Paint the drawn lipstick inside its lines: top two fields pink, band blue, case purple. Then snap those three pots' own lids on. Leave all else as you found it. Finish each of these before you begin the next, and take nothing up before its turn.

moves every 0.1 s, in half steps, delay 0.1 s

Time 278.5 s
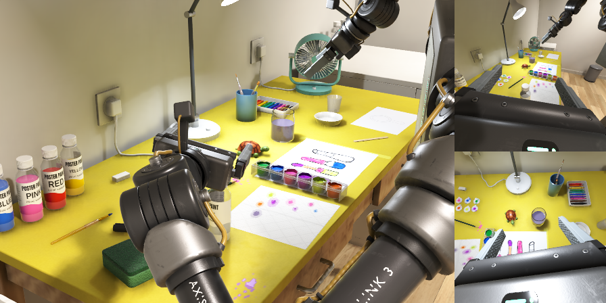C523 R555591599441573534538489592110e643497583 L494585461524507597595519475110e508612349

hold
R500496500 L500496500
R500486500e500486500 L500486500e500486500
R500472500e500472500 L500472500e500472500
R500458500e500458500 L500458500e500458500
R501448498e502450494 L501448498e497452500
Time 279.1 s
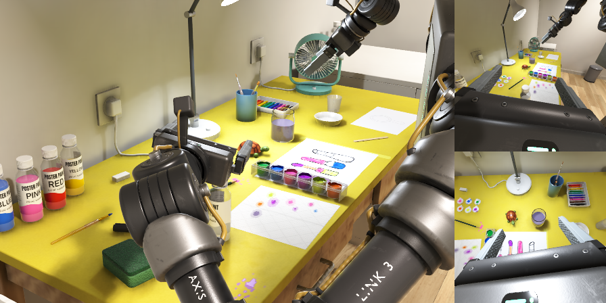C523 R555588599441573534538489592110e643495583 L494582461524507597595519475110e508609349

R500446500e502448494 L500446500e497450500
R500446500e502448494 L500448500e497452500
R500452500e501452498 L500452500e499454502
R500454500e500454500 L500454500e500454500
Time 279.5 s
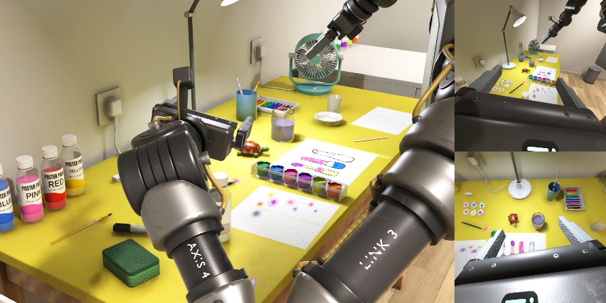C523 R555578599441573534538489592110e643485582 L494572461524507597595519475110e507600349

R500456500e500456503 L500454500e501454498
R500456500e500456503 L500456500e501456498
R500454500e500454500 L500454500e500454500
R500454500e500454500 L500456500e500456500
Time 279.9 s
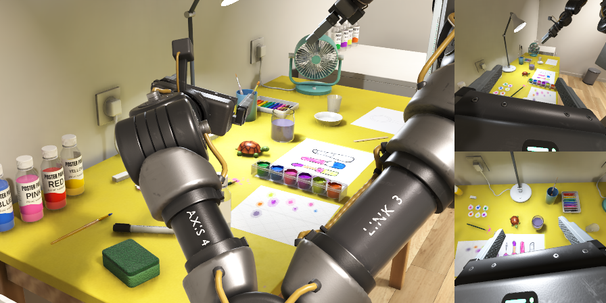C523 R555569599441573533538489592110e643476582 L494563461524507597595519475110e507591349

R500458500e499456502 L501458498e501456498
R500458500e499458502 L501456498e500456500
R500458500e500458503 L500456500e500456500
R500462500e499462507 L500462500e504458501
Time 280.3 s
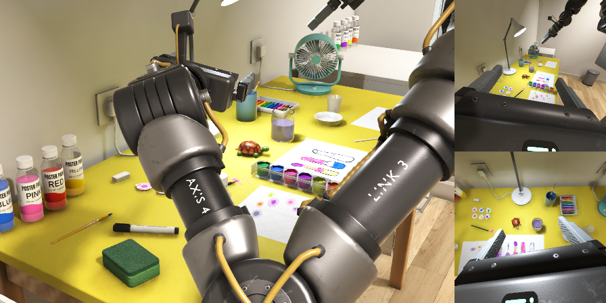C523 R555560599441573534538489592110e643467582 L494554461524507597595519475110e507582349

R501476498e497474510 L500478500e506470499
hold
hold
hold
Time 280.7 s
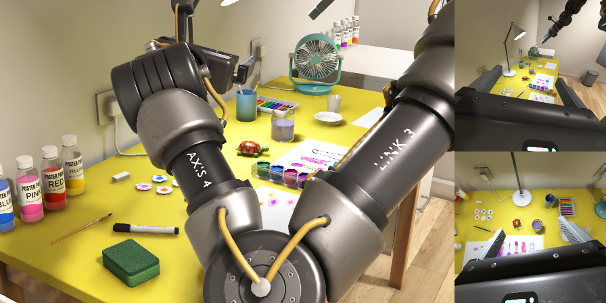C523 R555555599441573534538489592110e643461584 L494549461524507597595519475110e508576349

hold
R500498500
hold
L500498500 B500500495
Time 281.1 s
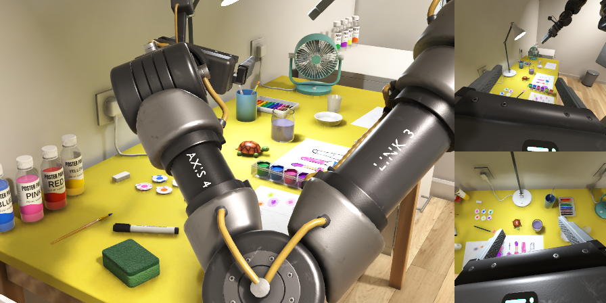C523 R555555599441573534538489592110e643462583 L494549461524507597595519475110e508576349

B500500484
B500500470
R503500502e497490495 B500500457
Re492488494 L502498504 B500500446
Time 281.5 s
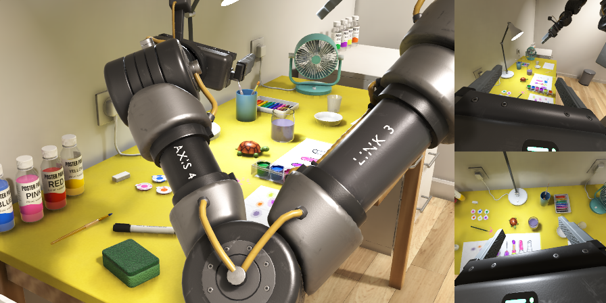C523 R563555601443573537543489590110e648462582 L495549467529507595594519470110e504576353

R504500501 B500500436
R503498500e494490495 B500500428
R503498500e494490495 L502500501 B500500422
Re492492497 B500500421
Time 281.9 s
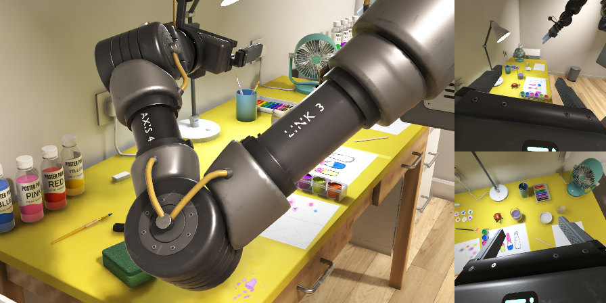C523 R593555607451573547559489580110e670460572 L500549488546507588586519453110e489576373

B500500419
B500500422
B500500427
B500500434
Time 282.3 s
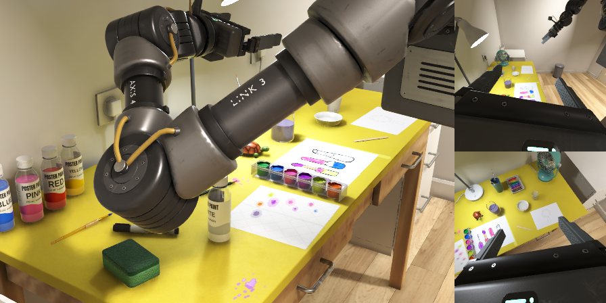C523 R630555606462573557575489565110e696458554 L513549511565507576573519435110e476576402

B500500442
Re503504500 B500500452
R497500500e507508501 L498500499 B500500466
Re509510502 B500500480
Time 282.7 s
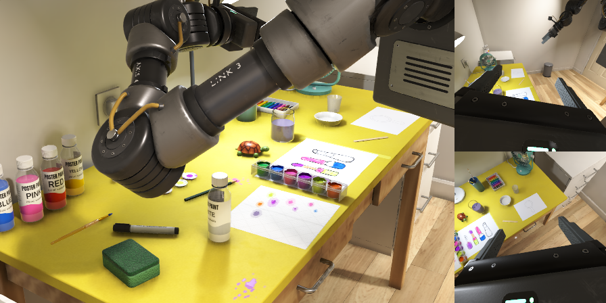C523 R655555601472573562585489552110e713459538 L524549525576507564562519424110e470576425

L497500498
R494498501e512514501 L495500496
Re509512502
hold
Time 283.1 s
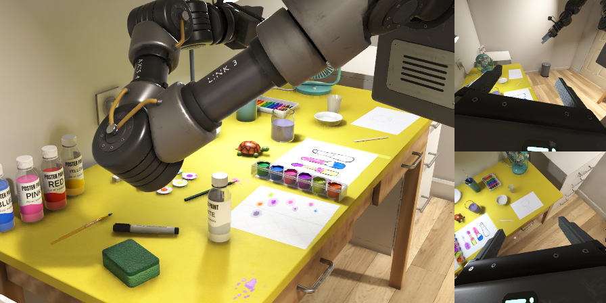C523 R658555600473573563586489550110e718461534 L525549527578507563561519423110e469576429

hold
hold
hold
R499522502495504506500 L485514496493498505460
R499548504490508513500 L469530491487498513460
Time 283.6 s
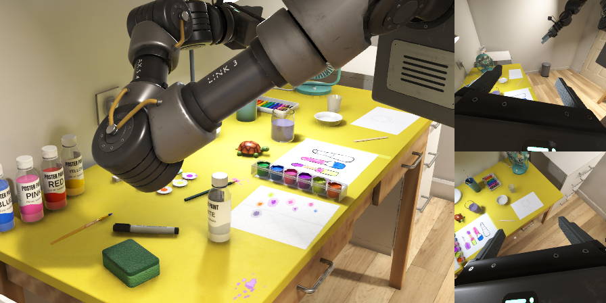C523 R657555600473573563586489550110e718462534 L525549527578507563561519423110e469576429

R498580509485514519500 L450548486478496521460
R497598510480516522500 L440558486473494525460
R487606507479516524500 L431566484470494528460
R476606501477512523500 L428568479469494529460
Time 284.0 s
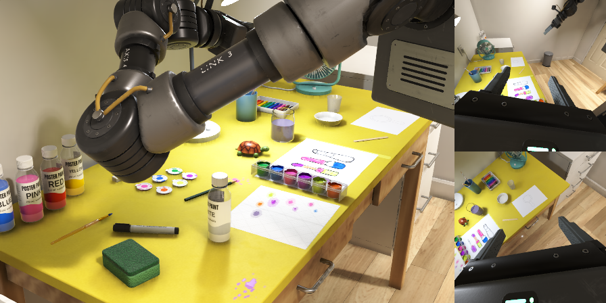C523 R657568601470575558590503543110e723474542 L517557524574524563561516422072e464569425

R459600493478506518500 L426566477469494529469
R446596488479502514500 L426566477469494529500e472444496
R436592485480498512500 L429564480469494529500e471436498
R430588483480496509500 L429564477468494528500e471430498
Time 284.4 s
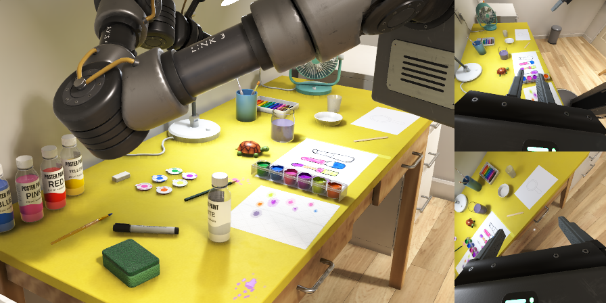C523 R650588601462579548591521537110e726496553 L503570521564550558561512422026e458559423

R423582478481494508500 L427564476469492529500e475432503
R417576475483492505500 L426564474469492529500e478436508
R414570473486488502500 L427564476469494529500e483442515
R408564471487484500500 L426564474469494529500e486446524
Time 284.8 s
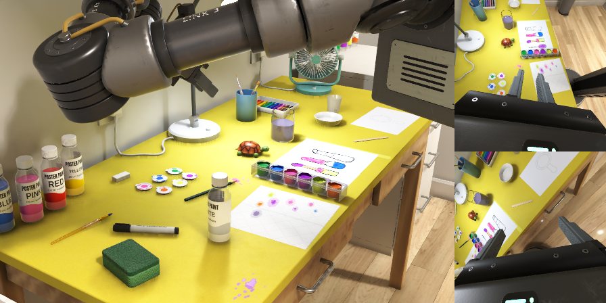C523 R635605597456582536588531537110e724527558 L489583516550572548563508423026e453546423

R405560468487482500500 L425562476469494529500e489452530
R405556466488482499500 L425562476469494529500e491454534
R403550464491480495500 L426560474469494529500e494460536
R402546463493476492500 L426560474469494529500e496462543
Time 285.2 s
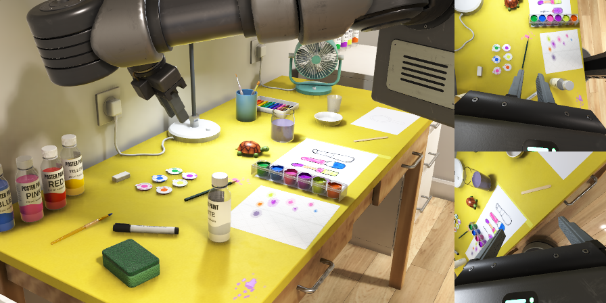C523 R617617591452585524583534544110e711555562 L474595512533588533565504424026e451536428

R400542465499472489500 L426560474469492529500e499464550
R400536465501470488500 L426560474469492529500e502468552
R405528468504470485500e383530538 L426558472469494529500e505472558
R413522475507470485500e388502544 L426558472469494529500e509476566
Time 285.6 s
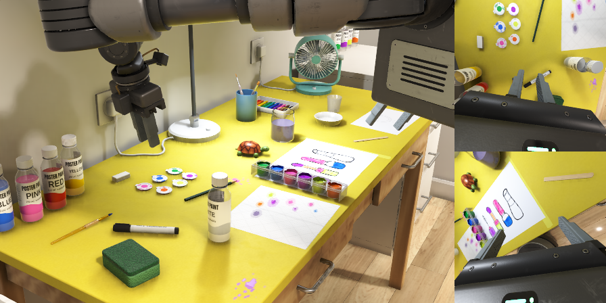C523 R597626584455588514576530558110e689570568 L459607507514598515568502426026e451529437

R421516484511472483500e393480548 L427556473469494529500e513480571
R429512490516472482500e396472545 L427556473469494529500e518486578
R434504496519472482500e395464542 L427554473469494529500e524498583
R442502500519472482500e400460536 L427552476469494529500
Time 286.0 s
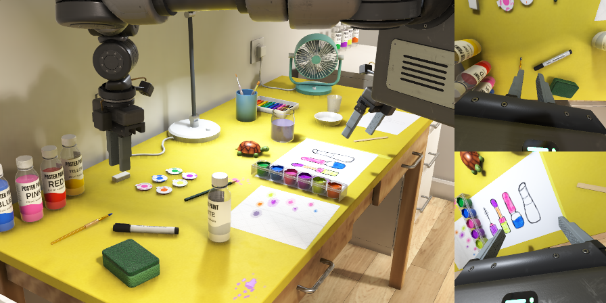C523 R581630580462592512566518573110e668568577 L445618501494600494570500429026e453525450

R450500502517478485500e415462527 L439544480476494524500
R463500501514482488500e433464521 L457536484481496518500
R480500499508490493500 L477520490489498511500
hold
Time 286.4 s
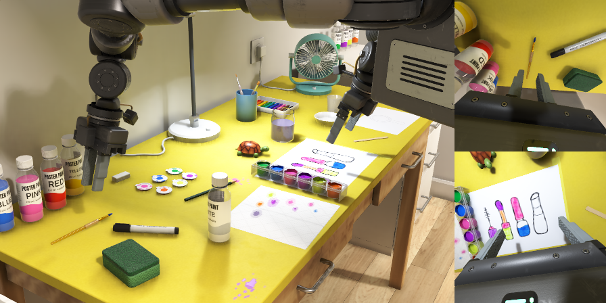C523 R570630581470594518553501585110e650560584 L431628497478595476573500432026e459530465

R501500498
L503500500
hold
hold
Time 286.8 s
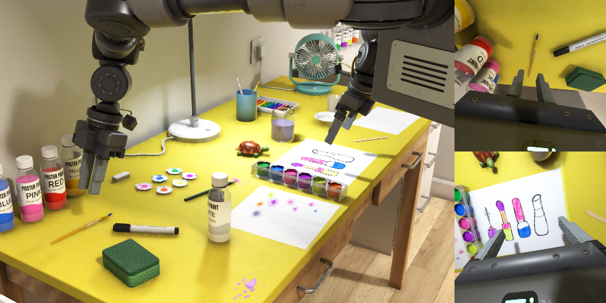C523 R570630581471594518553500585110e649560584 L431628497477594475573500432026e460530466

hold
hold
L502500501
L500502500
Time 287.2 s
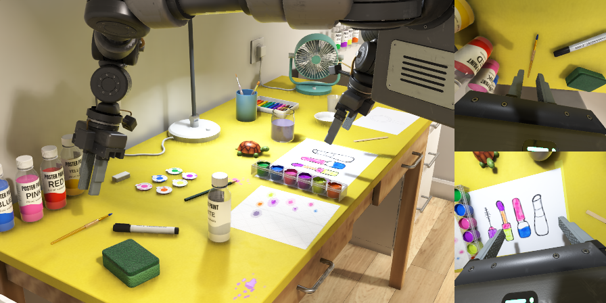C523 R570630581471594518553500585110e649560584 L431628497477594475573500432026e460530466

L500502500
hold
hold
L500514497500498500500
L498530496500496500500
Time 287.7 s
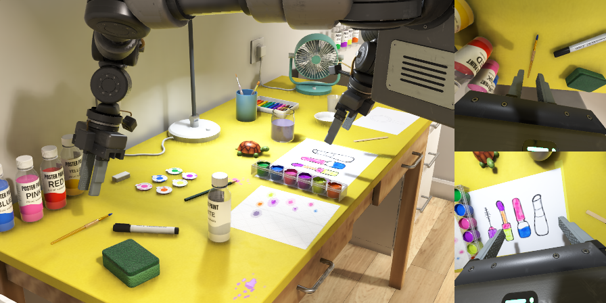C523 R570630581471594518553500585110e649560584 L431629497477594475573500432026e460530466

L498552493500494500500
L497560495500494500500
L497560495
L498550496502498501500
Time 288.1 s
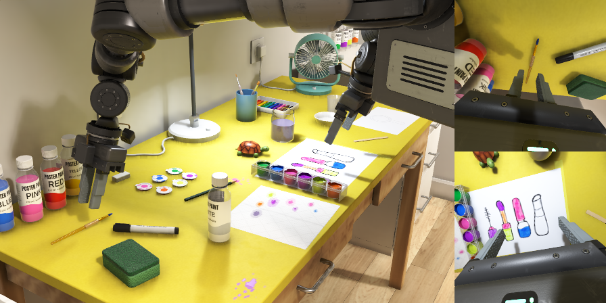C523 R570630581471594518553500585110e649560584 L431637496478594474576500434026e462537468

L500536497
L501524498
L500512500
hold
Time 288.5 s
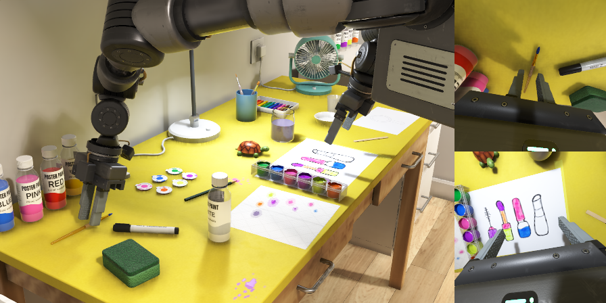C523 R570630581471594518553500585110e649560584 L430645495478594474576500435026e464542469

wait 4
L500498500
hold
L500498500
hold
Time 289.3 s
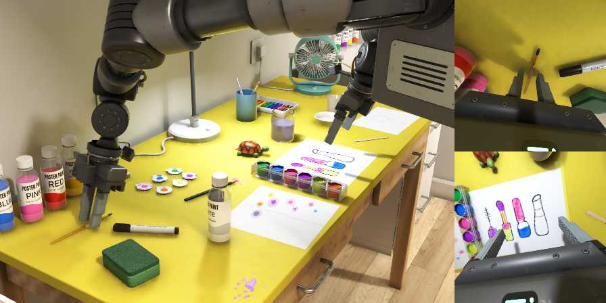C523 R570630581471594518553500585110e649560584 L430645495477594474576500435026e464543469

hold
L500502500
L502506501
L502510501
L500512500
L500512500
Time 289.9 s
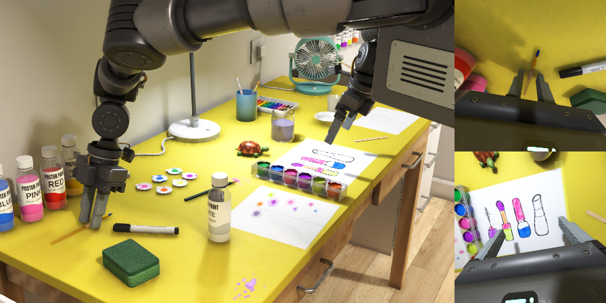C523 R570630581471594518553500585110e649560584 L430646495478594474576500435026e465544470

L500500500
hold
hold
hold
